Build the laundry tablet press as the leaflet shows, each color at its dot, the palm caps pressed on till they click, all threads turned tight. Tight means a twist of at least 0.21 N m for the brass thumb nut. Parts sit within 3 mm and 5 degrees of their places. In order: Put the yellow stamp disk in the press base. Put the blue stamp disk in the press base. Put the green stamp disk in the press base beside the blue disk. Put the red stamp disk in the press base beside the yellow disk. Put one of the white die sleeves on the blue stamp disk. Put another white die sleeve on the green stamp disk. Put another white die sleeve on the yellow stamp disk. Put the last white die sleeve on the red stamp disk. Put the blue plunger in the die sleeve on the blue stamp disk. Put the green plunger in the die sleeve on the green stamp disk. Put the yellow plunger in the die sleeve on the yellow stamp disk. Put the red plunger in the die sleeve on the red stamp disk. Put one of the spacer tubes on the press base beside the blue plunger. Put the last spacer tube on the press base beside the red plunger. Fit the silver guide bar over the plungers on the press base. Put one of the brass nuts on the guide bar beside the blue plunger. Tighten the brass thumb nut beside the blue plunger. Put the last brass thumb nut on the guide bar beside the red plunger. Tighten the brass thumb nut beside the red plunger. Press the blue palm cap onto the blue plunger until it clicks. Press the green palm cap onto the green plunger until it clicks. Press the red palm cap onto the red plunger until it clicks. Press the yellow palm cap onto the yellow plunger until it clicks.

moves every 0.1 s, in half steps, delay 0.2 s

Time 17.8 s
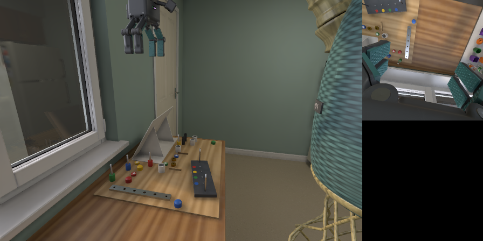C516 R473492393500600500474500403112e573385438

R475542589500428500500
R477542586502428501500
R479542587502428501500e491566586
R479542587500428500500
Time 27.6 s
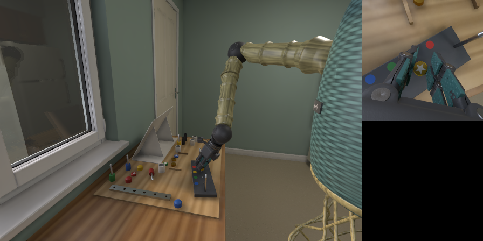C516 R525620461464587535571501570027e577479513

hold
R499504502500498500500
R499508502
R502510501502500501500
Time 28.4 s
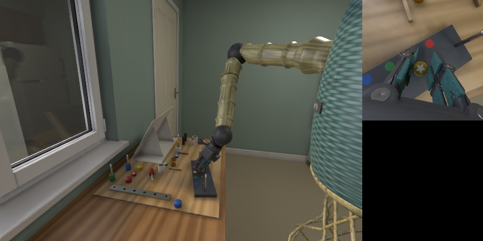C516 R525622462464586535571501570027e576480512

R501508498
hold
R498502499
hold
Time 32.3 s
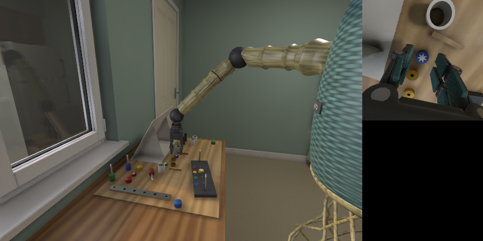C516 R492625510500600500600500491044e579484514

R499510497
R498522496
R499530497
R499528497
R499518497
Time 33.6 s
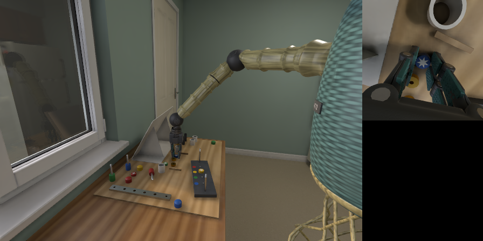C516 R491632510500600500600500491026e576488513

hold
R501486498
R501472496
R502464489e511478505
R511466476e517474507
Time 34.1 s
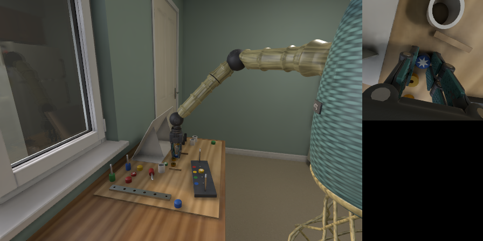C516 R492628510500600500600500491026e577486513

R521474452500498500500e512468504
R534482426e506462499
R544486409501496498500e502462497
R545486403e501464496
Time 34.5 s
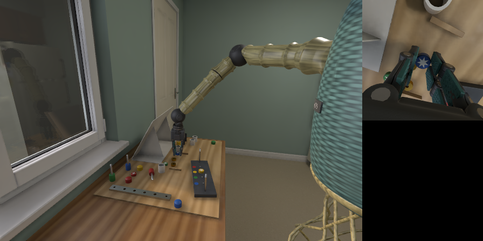C516 R497623498499600500600501492026e579479514

R546486401498496499500
R548488399498494499500
R548488399498494499500e485472487
R545488400498496499500e484484489
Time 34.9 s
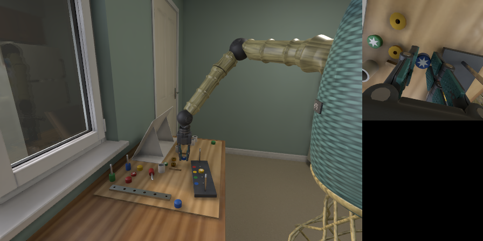C516 R506621479499600500600501495026e578472512

R546490401498496499500e480486486
R548494402500494500500e474490482
R549498400e473498483
R545498403498496499500e469506481
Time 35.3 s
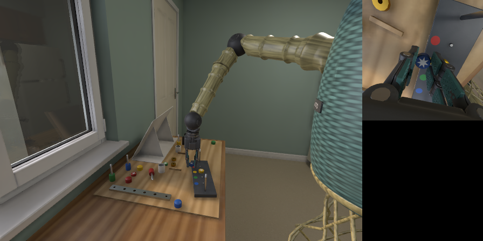C516 R516619458499600500600501499026e573468509

R544506409498496499500e466516482
R538516420e469528486
R525520447
R512522472
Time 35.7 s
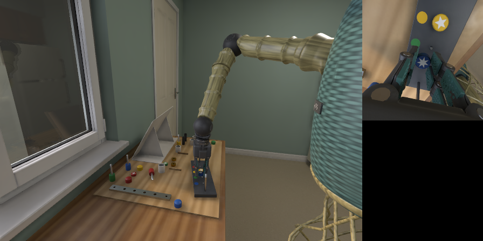C516 R525620438500600500600500501026e566471505

R505514489
hold
hold
hold
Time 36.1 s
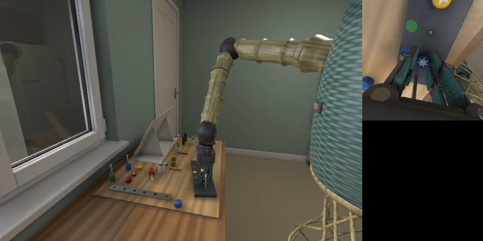C516 R527623435500600500600500501026e564474504

hold
R499500502
R499502502
hold
hold
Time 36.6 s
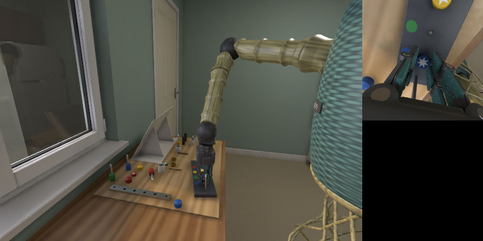C516 R527623435500600500600500501026e564474504

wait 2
R498504499503498499500
R498508499
R498510499
R500508500
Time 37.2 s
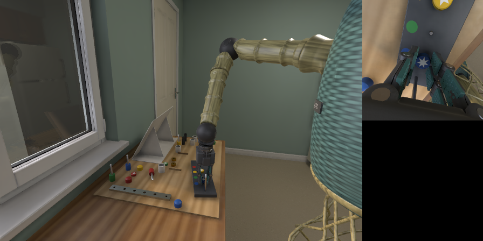C516 R527624435500600501600500502026e563475504

R500508500
R500508500
R498508499
hold
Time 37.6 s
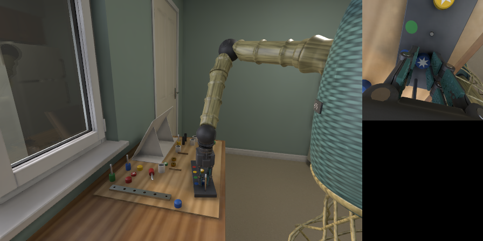C516 R527626435500600501600500502026e562476503

R500502500
hold
hold
R500500500
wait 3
R500500500500500500518
hold
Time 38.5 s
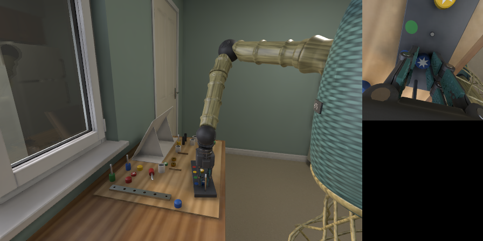C516 R526627435500600501600500502026e562477503

hold
hold
R497494501
R494484505
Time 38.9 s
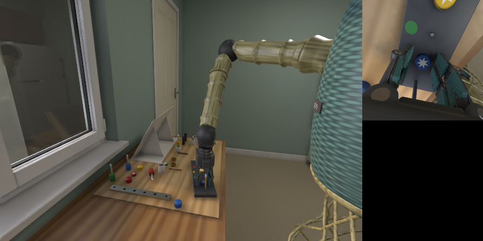C516 R526627435500600501600500502044e562477503

R483472517500504500500
R461460539500512500500e524462511
R443458555500526500500e530468516
R437464563500550500500
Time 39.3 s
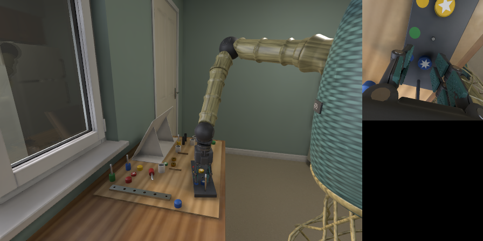C516 R522621439500600501600500498044e564472504

R441474561500566500500
R440478558500574500500e521500512
R441480557500576500500e520506514
R443482558500574500500e512506508
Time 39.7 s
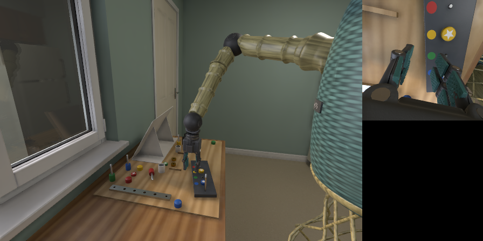C516 R509615453500600500589500455044e570469507

R440484558502574501500e505502503
R443488558502574501500e500504500
R441490557502574501500e496508499
R441494557500572500500e492508497
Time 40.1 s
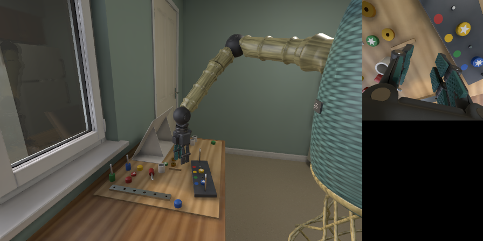C516 R497612466500600500551500414044e572470508

R443502558500572500500e481516492
R442514560500574500500e478522490
R445528555502570501500e470532487
R452550545502560501500e467544485
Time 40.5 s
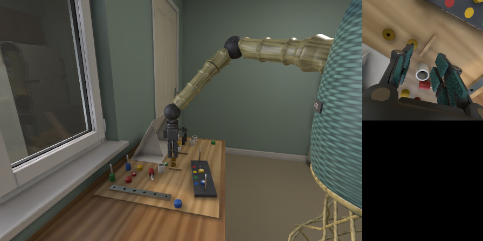C516 R484612478501600499498499400044e569473507

R466562532502544501500e465550483
R483556517502522501500e476542489
R494534505502506501500
R501516498
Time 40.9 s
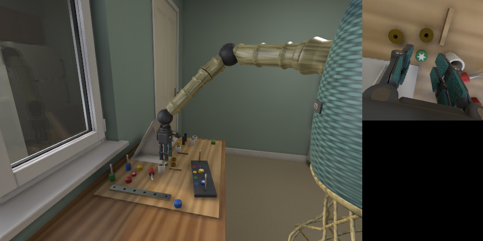C516 R477623486501600500466500406044e562483504

hold
hold
R500498500
R500504500
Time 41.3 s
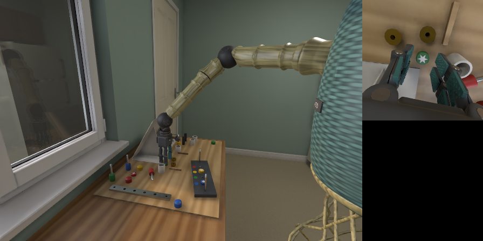C516 R477625486500600500465500406044e561484504

R497514501
R496524499
R497528498
R498524499
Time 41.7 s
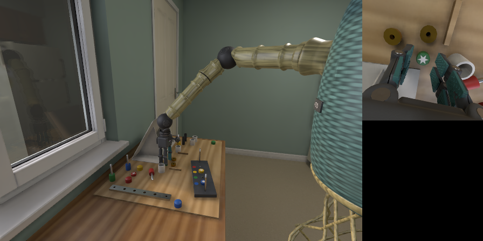C516 R476629486500600500465500406044e560486503

R498514499499500502500
hold
R501498498
R501498498500500500460
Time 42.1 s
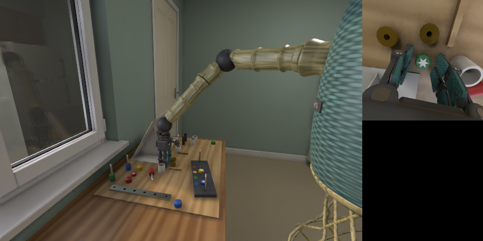C516 R476632486500600499465499406044e559489502

R500498500500500500460
R498498499500500500460
R501500498502500501490
R501500498502500501490
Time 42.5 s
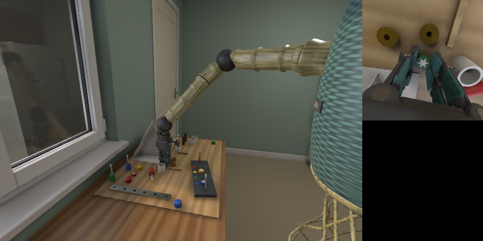C516 R476632486500600499465499406026e559489503

R501500498500500500490
hold
hold
hold
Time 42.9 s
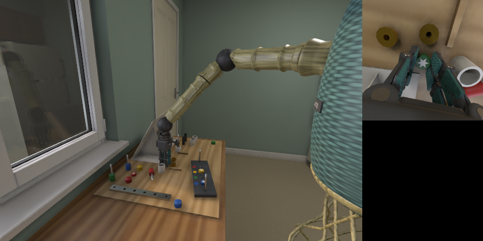C516 R476632486499600500466499406026e559488502

hold
R500484500e508494506
R503466495500498500500
R517444485500490500500
R533430474501478498500e530442516
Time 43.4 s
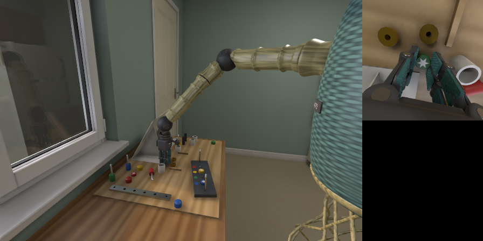C516 R476629486499600500466500406026e561486503

R547438464501456498500e535452519
R554460460498438499500e534466518
R557480457498428499500e530476516
R556490458500426500500e525484513
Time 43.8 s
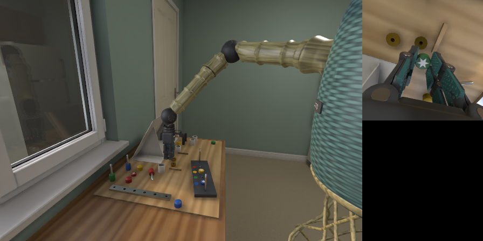C516 R485616479499600500496500400026e568475507

R558498458501428498500e522486510
R558500455501428498500e516492509
R556504454500426500500e513492506
R558508455498426499500e509492504
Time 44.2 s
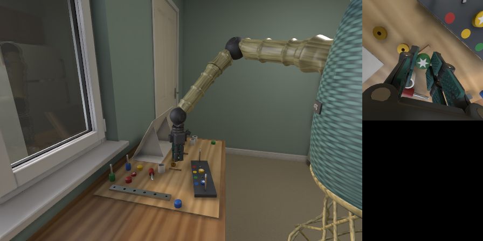C516 R497615470499600501548501412026e573472509

R559510456499428497500e506492502
R557508457500428500500e501492498
R557510457500426500500e500494500
R557512457500428500500e495496497
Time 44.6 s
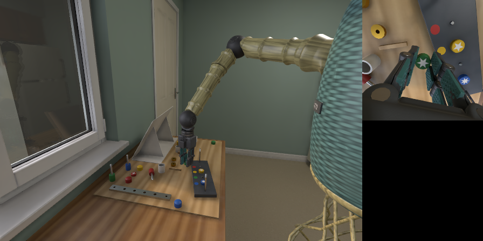C516 R510617460499600500587501451026e574470510

R561516454500436500500e490498493
R561520454501448498500e489502495
R547520464501470498500
R530520477498490499500
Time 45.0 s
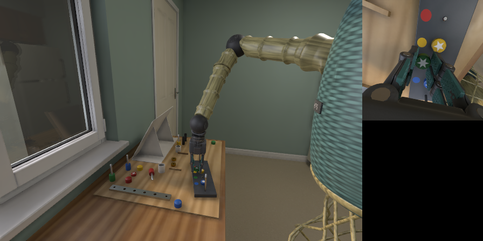C516 R523621451499600501600501497026e572470509

R512512489498498499500
R502504497
hold
hold
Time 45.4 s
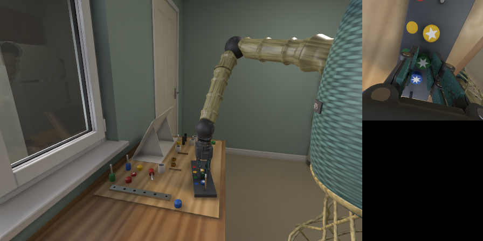C516 R526624448500600500600500502026e571472508

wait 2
R500500500
R501504498502500501500
R501506498
R500508500
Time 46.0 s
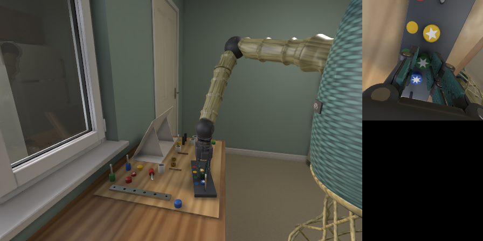C516 R526624448500600500600500501026e571472508

R500508500
R501508498
R498506499
R498506499
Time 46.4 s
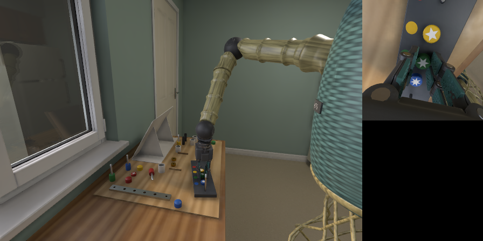C516 R527626448499600501600501501026e570474508

R500506500
hold
hold
R500500500500500500518
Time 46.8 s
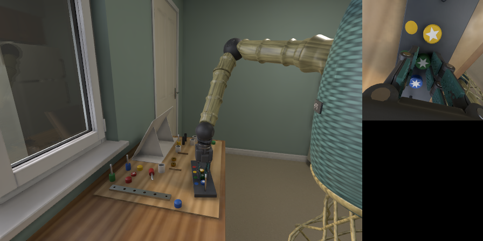C516 R526627448499600501600501501026e570475508

hold
hold
hold
R501496498
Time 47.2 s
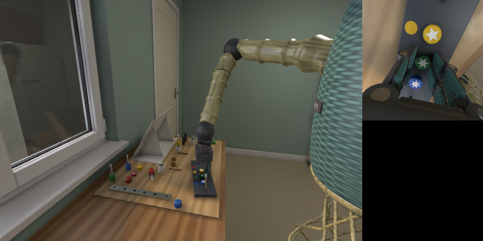C516 R526627448499600501600501501044e570475508

R499486497
R498476499
R493468500e511478502
R482468502e507480500
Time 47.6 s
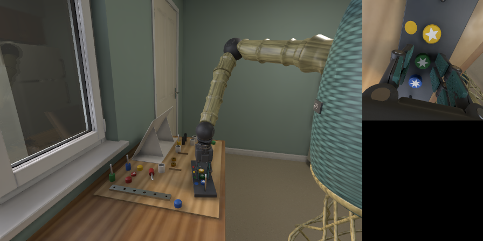C516 R526625448499600501600501501044e570472508

R452478506e486484488
R424490508e465492476
R406496510e458500473
R398496510e458506473
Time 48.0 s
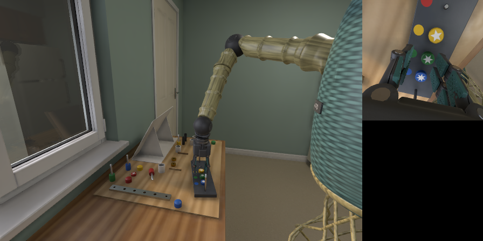C516 R519620449499600501600501501044e568469506

R396496511e459514474
R396496511499502502500e460516473
R397496512e462520474
R394496512e460524473
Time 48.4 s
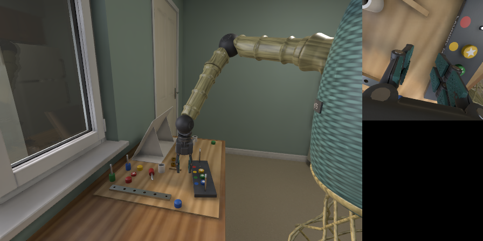C516 R498619451500600501600500501044e559472500

R394498512e460530473
R397500512e458534469
R394500512e458536466
R394502512e457540463
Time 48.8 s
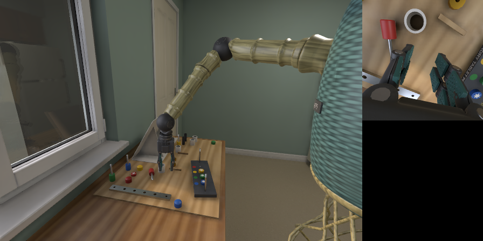C516 R475618454500600500600500501044e550478494

R396506513502502501500e455546459
R397510512e458556459
R406516510e456554455
R418524509
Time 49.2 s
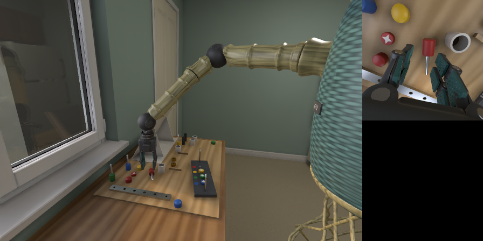C516 R452619456500600500600500500044e541489486

R445524506
R473524503
R493514503
hold
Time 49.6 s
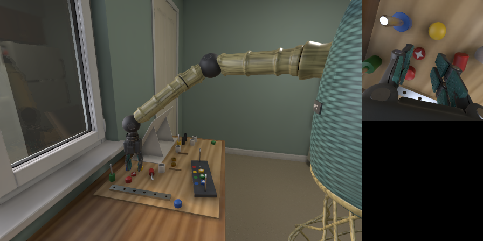C516 R437624458500600500600500500044e534498478

R500500500
R500500500500500500500
hold
R500502500
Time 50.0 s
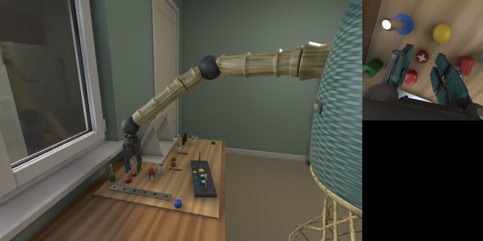C516 R437625458500600500600500500044e534498477

R499512497
R498524496
R498530496
R499526497
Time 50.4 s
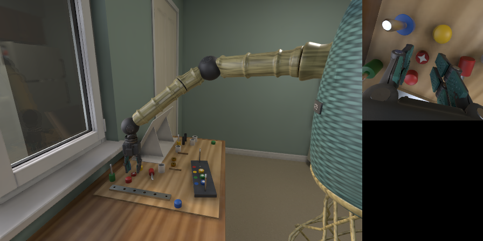C516 R437627458500600500600500500044e533501476

R501516498
R501506498
hold
R500500500500500500460
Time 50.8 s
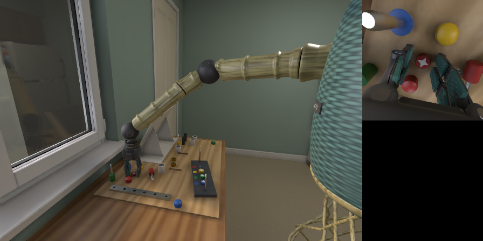C516 R436632458500600500600500500044e532503475

R500498500500500500460
R500498500500500500460
R500500500500500500473
hold
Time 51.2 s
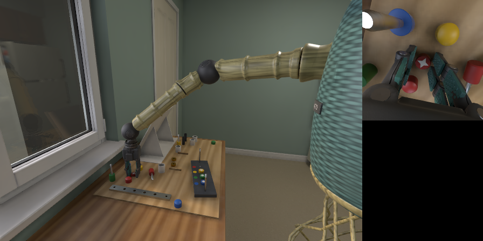C516 R436632458500600500600500500026e533503475

hold
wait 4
R501484498e508496510
R507468500e509478516
R524448504e520452531
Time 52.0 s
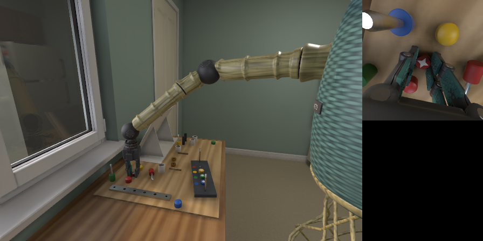C516 R436631458500600500600500500026e533503476

R546436507
R574440512
R596454515
R608472519e567444565
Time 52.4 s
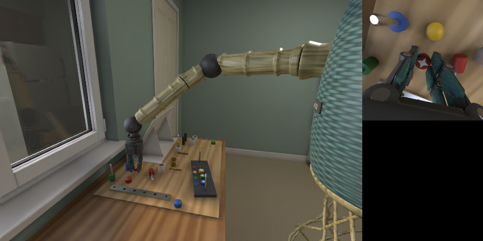C516 R443620459499600500600501500026e540489485

R611484518
R612496517
R612500517e564468549
R614506518499498497500e566474548
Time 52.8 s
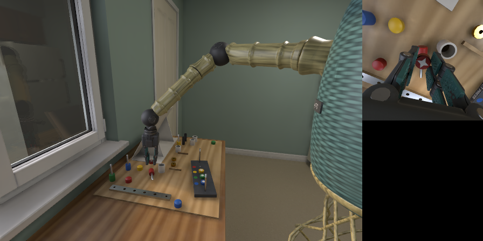C516 R466615463499600500600501500026e553478497

R616510519e564480544
R611510518e563476539
R612512517e564480537
R611512516500500500500e567484537
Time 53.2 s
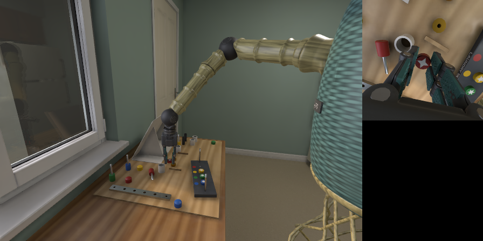C516 R490616467499600500600501501026e567472506

R608512516e567492537
R603516515e564498534
R592518515e558502528
R565520511e541508518
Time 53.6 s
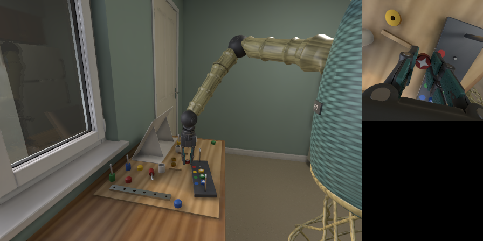C516 R514619470499600500600501501026e582470514

R538516504501498498500
R516508501
hold
hold
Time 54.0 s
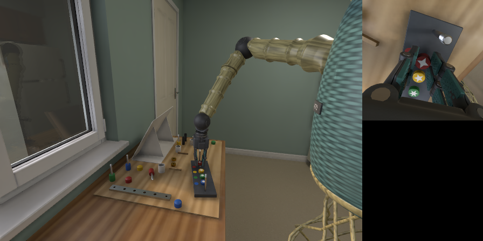C516 R526623472499600501600501502026e588471517

hold
R500502500
R500506500
R501510498
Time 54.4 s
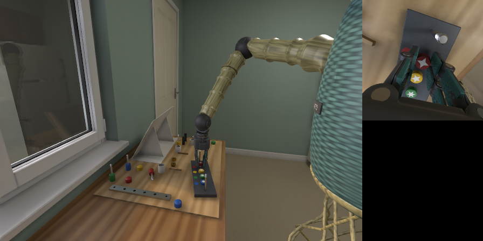C516 R526623473499600501600501502026e588472517

R501510498
R500508500
R500508500
R501508498
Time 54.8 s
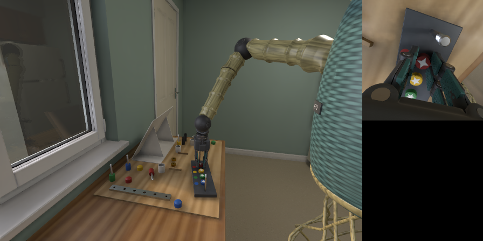C516 R526625473500600501600500502026e587473516

R501508498
R500506500
R500504500
hold
